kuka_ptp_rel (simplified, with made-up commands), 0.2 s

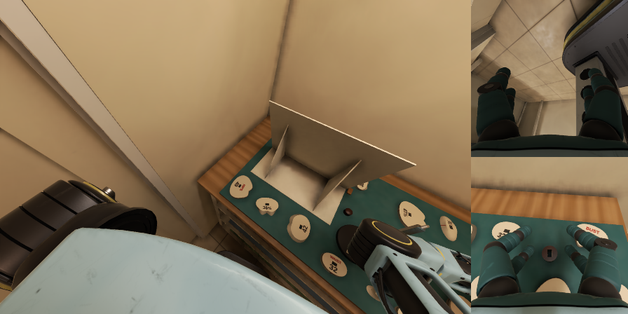R joints 51 -8 89 95 -66 -39 109, 298 -698 938, -12 -78 -62, -99 15 0, 51, tips 19 -34 131, 19 33 131, -19 33 131, -19 -33 131. L joints -7 21 -86 24 -83 20 -59, -78 289 504, -42 -12 -90, 62 -76 -19, 112, tips 19 66 131, 19 -66 131, -19 -66 131, -19 66 131. Torso joints 782. Base. Head 25 53. Camera 119 31 1473, 54 25 -80, 42 -91 0

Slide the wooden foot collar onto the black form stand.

R: PTP_REL {A1 -1.39, A2 0.37, A3 1.03, A4 -2.87, A5 -1.03, A6 2.06, A7 3.08}
R: GRIP(50.4)
L: PTP_REL {A1 -0.01, A2 -0.03, A3 0.05, A4 -0.07, A5 0.05, A6 0.01, A7 -0.10}
